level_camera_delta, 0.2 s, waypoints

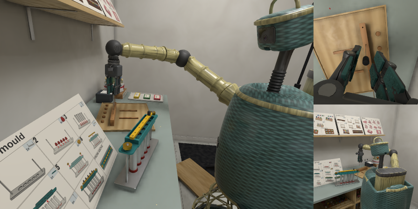R -226 281 930, -2 100 -1, -96 -2 29, 32. Base. Camera 474, 3 35 94, 100 -8 0

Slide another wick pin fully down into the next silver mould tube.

R501499500500500500468 B500500500
